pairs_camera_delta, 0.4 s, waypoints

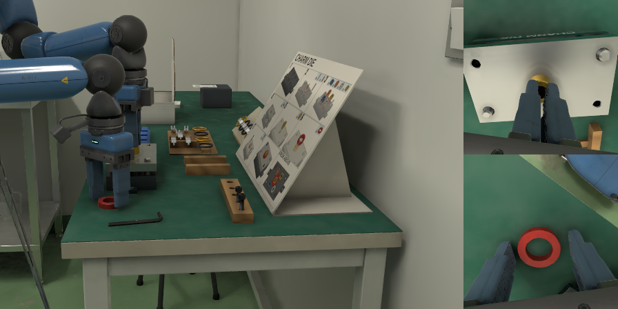R -230 76 1012, -1 97 26, -79 -17 59, 60. L -212 -30 1162, -1 96 27, 13 -26 96, 9. Base. Camera 361, 2 -97 -26

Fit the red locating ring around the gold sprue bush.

R: position x=+2 y=+6 z=+1 rotation rx=+0.4 ry=-0.1 rz=+0.2 grip=-40 | L: position x=-1 y=+16 z=+5 rotation rx=+0.1 ry=-0.1 rz=+0.3 grip=+1 | base forward=+0 left=+0 turn_left=+0.0
